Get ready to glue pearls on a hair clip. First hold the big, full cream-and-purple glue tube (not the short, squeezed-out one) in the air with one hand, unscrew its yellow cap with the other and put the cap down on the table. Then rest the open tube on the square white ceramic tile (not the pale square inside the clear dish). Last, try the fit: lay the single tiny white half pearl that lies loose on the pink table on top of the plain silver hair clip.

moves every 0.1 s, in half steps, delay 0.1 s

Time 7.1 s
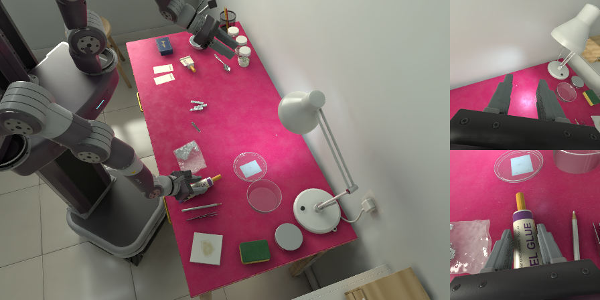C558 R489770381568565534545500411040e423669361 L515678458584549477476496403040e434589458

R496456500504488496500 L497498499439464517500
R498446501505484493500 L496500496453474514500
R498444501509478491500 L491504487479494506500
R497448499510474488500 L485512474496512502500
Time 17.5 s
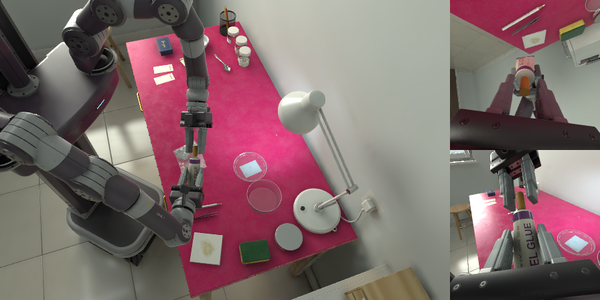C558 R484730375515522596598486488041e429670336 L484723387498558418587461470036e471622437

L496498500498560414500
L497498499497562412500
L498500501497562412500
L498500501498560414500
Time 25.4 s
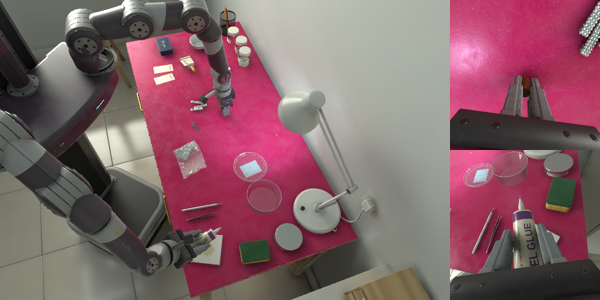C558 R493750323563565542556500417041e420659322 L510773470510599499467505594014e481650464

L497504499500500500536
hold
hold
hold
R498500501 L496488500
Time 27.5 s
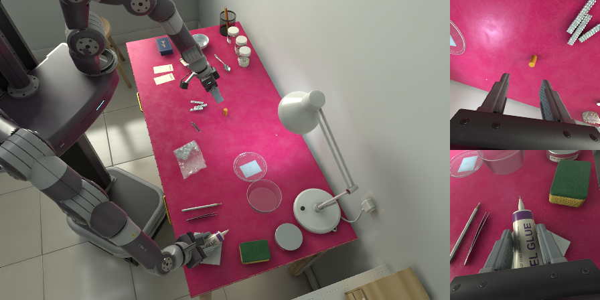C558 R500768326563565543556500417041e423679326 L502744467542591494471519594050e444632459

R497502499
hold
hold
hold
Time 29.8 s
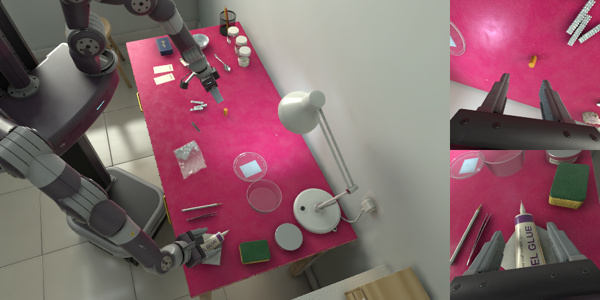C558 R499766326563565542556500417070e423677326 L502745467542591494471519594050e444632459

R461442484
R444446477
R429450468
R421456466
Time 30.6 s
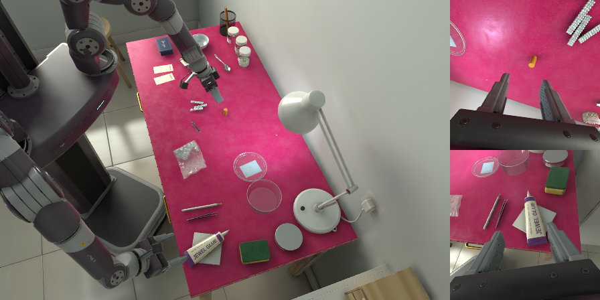C558 R472744314564565541555499417070e410649317 L502745467542591494471519594050e444632459

R432464471
R449474478
R466482486
R481490494
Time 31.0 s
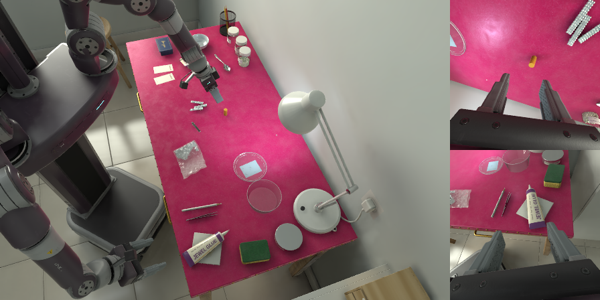C558 R459737308564565542555499416070e400641312 L502744467542591494471519594050e444632459

R492496497
hold
hold
hold
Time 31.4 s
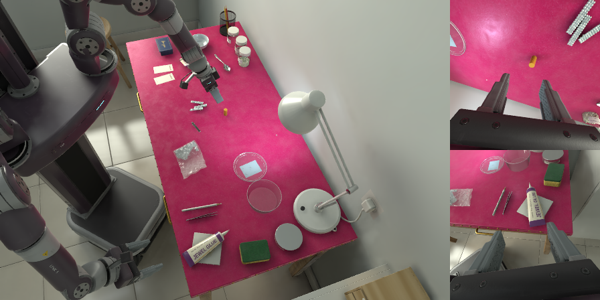C558 R458736307564565542555500417070e399640312 L502745467542591494471519594050e444632459

L499498498
L505498491497498499500
L512498479492492497500
L520498463486486498500
L527498446480480496500e525502483
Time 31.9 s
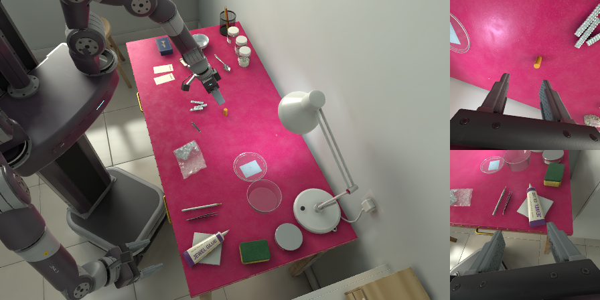C558 R458737307563565542555500417070e399640312 L504744464543590492467523592050e445633458

L535498431476476496500e529504477
L541498417470472497500e530508470
L544496404464466495500e527512464
L546494395460462495500e527514455
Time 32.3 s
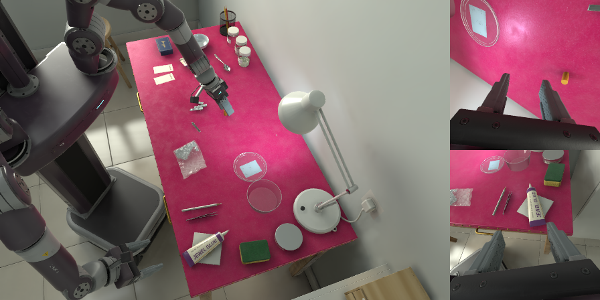C558 R458737307563565542555500417070e399640311 L512745450546588485453538580050e451633453

L546494381456458497500e530514447
L543496371453454499500e530518438
L537498368451452500500e526522431
L529498365449448501500e519524426
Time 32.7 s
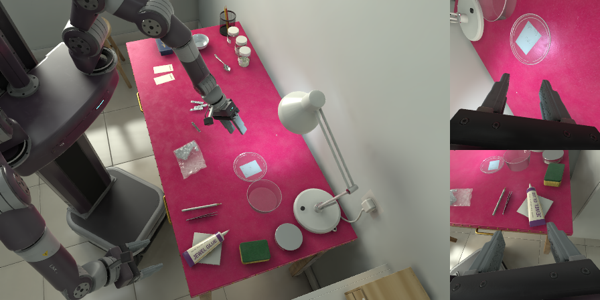C558 R458737307563565542555500417070e399640311 L523744421555579474432561540050e457637442

L520500365448446503500e511526419
Re502502499 L509506369449446505500e503532416
L496510375449444505500
L484514381450442507500e488534408
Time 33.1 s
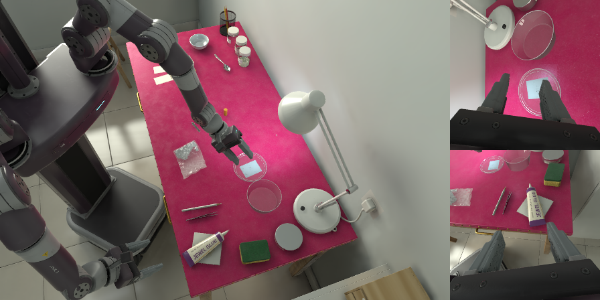C558 R458737307563565542555500417070e399640312 L528746392564570470424563486050e460643424

L475514392449440505500e484532405
Re504502498 L474510406449438501500e474536410
L469506424450436498500
L461506439454436496500e463532420
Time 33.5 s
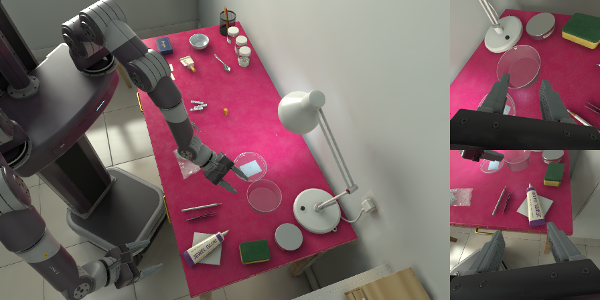C558 R458737307563565542555500417070e399640311 L524748372574563475438548438050e456650405

L452512457458440496500
Re504502498 L444516472463444498500e453532436
L437516482468448498500
L434518493473454495500
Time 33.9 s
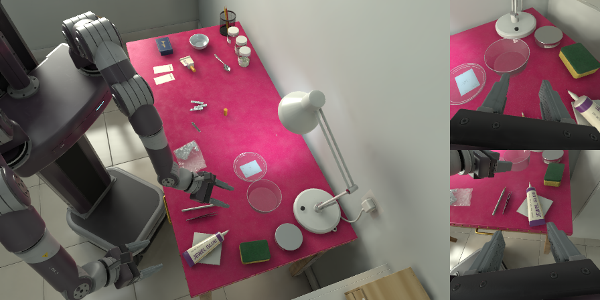C558 R458737307563565542555500417070e399640311 L514751361583556492476523406050e446657389

L436518501479458495500
Re504502498 L440516505483464497500e464520460
L448514508487470497500
L460510509490476498500
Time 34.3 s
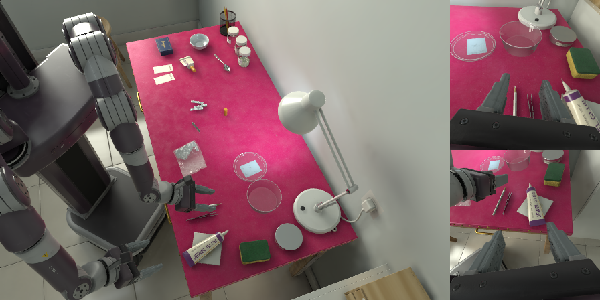C558 R457737307563565542555500417070e400639311 L499755360584553511510504401050e436662381

L470506508493484499500
L483504506497492499500
L493500504
R499498503
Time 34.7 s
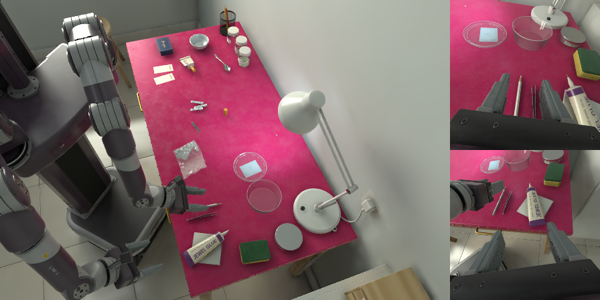C558 R458737307563565542555500417070e400639311 L493757361583553517520500402050e432664378

hold
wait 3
L502498504
hold
hold
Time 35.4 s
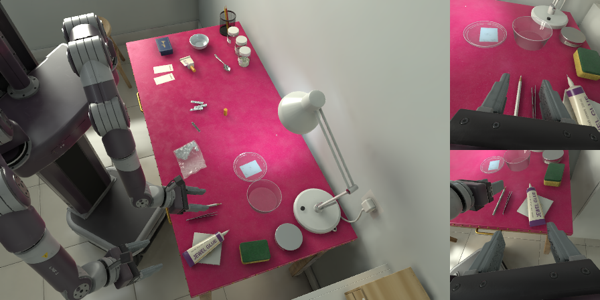C558 R458737307563565542555500417070e400639311 L493757360583553517520500402050e432664378

hold
L500508504500500500472
L501520506
L504530507
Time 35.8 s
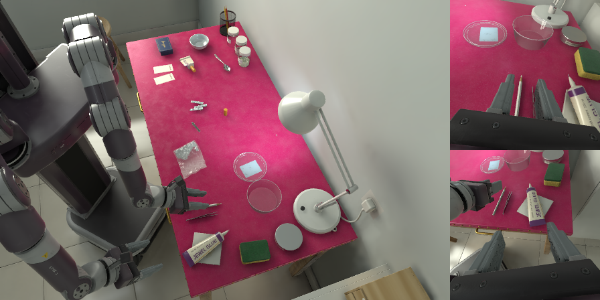C558 R458737307563565542555500417070e400639311 L494759361583553518520501402022e432665378

L504538509
L502540508
L501536506
L500532504
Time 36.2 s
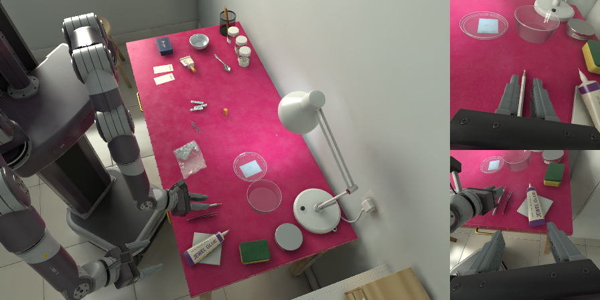C558 R458737307563565542555500417070e400639311 L495767362583553518521501402022e433673379

L499526503
L499516503
L501508502
hold
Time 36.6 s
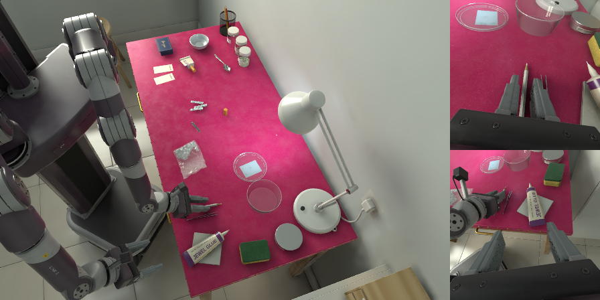C558 R458737307563565542555500417070e400639311 L495772362583553518521501402022e432679380

L498500501
hold
hold
L499500503
hold
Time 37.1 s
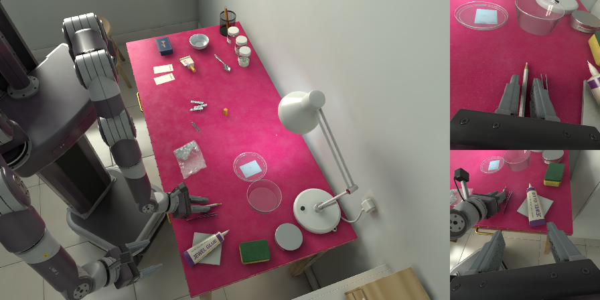C558 R458737307563565542555500417070e400639311 L495773362583553517520501402022e432680380

L501500502
hold
hold
L499500503498500501478
hold
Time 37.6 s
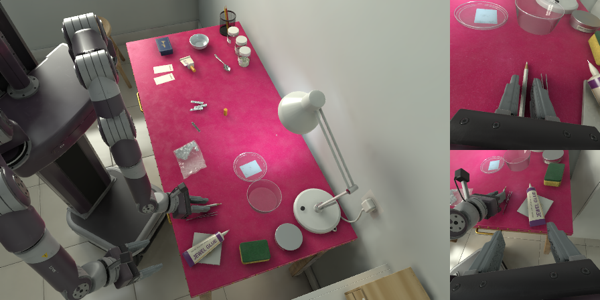C558 R457737307563565542555500417070e400639311 L495773362583553517520500402022e432681380

hold
hold
hold
hold
L502488504500500500509
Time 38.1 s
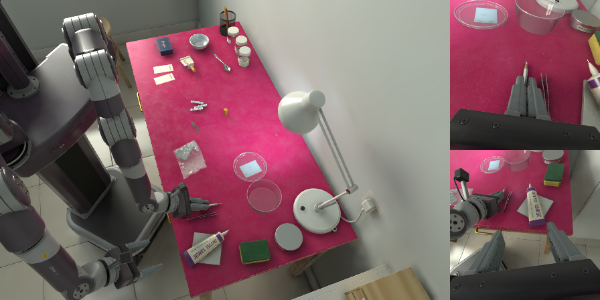C558 R458737307563565542555500417070e400640311 L495773362583553517520500402006e432680380

L503476505
L505460511
L513450522501498502500
L529456541501498506500
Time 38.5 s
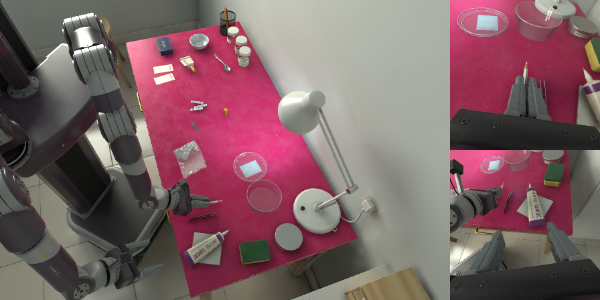C558 R458737307563565542555500417070e400639311 L496767364583554517520500402007e433675380

L544470561500498509500
L554482578501498511500
L560490586502498513500
L563492587502498513500
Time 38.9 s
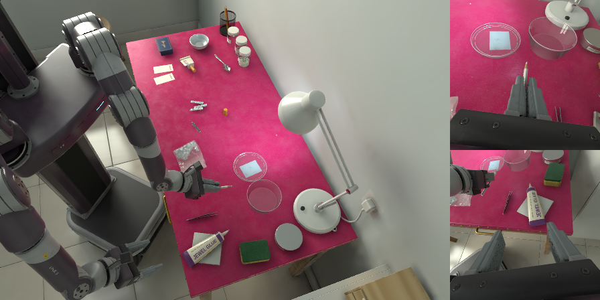C558 R458737307563565542555500417070e400639311 L504761375579559517521501402007e443663386

L563492587500498513500
L560494586500498513500
L561492588500498513500
L560494591500498513500
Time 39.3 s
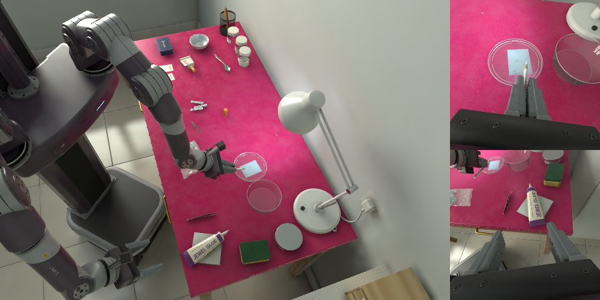C558 R458737307563565542555500417070e400639311 L520760396571567519522504402007e457657398

L562492590500498513500
L563492587500500513500
L561492583500500513500
L558496581502498513500
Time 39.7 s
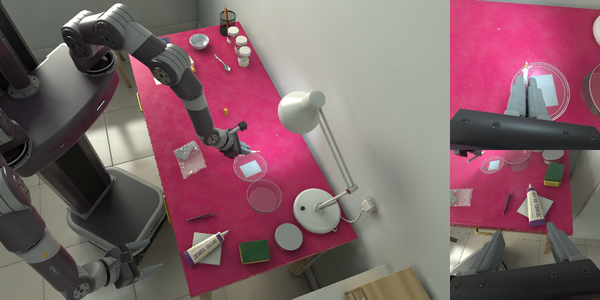C558 R458737307563565542555500417070e400639311 L534759416564575519521507403007e468653414

L553500576501498511500
L545506565500500509500
L536514549500500504500
L527520540500500504500
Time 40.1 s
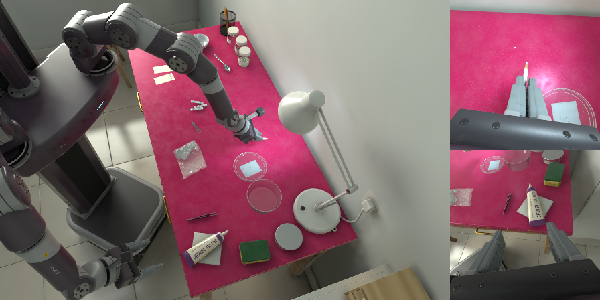C558 R458737307563565542555500417070e400639311 L545761431557580520521509403007e476654426

L521522530
L513516518
L506510513500500500500
hold
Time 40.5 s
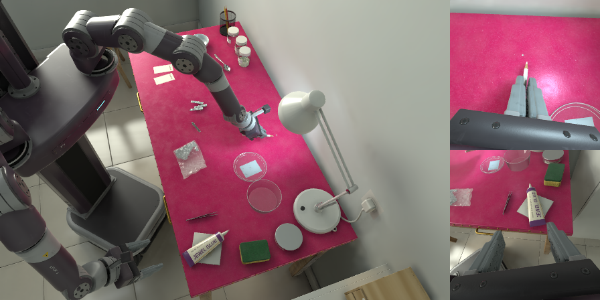C558 R458737307563565542555500417070e400639311 L549765437556581520521510403007e479660432

hold
hold
L498498501
hold
L503498505
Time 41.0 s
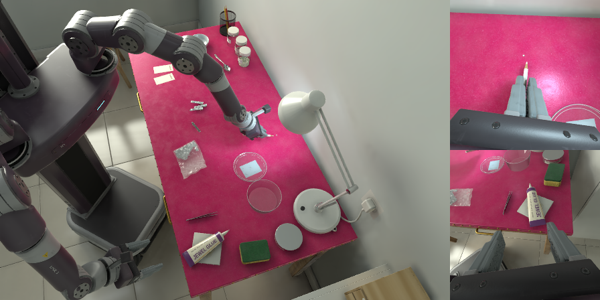C558 R458737307563565542555500417070e400639311 L549765438555581520521510403007e479661432

L506498508
L510498511
L511498513
L512500510
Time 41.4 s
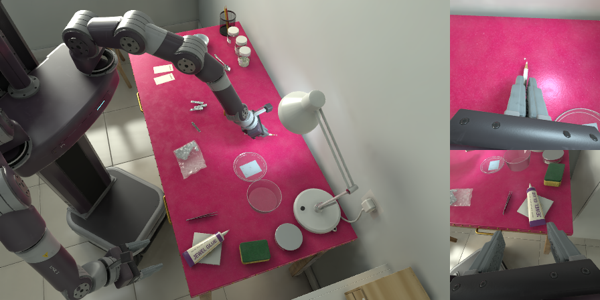C558 R458737307563565542555500417070e400639311 L551766439555581520521510403007e480661433

L506502508
L504502504
L501504502
hold
